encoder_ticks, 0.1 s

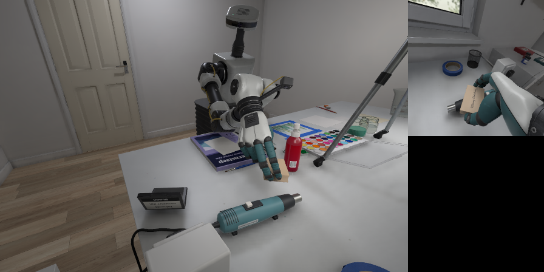R joints 68 15 76 -2 -83 46, 743 -380 856, 35 21 -91, 67 -74 9, 66, tips 15 6 124, 24 87 125, 6 88 125, -10 43 55, -22 42 50. Torso joints 140. Camera 1019 -703 1108, -82 42 -39, 47 88 -4
2824,2214,2915,2028,1104,2573,66,15,6,124,24,87,125,6,88,125,-10,43,55,-22,42,50,140

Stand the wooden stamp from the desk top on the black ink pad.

2811,2227,2936,1963,1067,2650,51,16,25,123,23,77,125,6,79,124,-11,42,56,-22,42,50,140
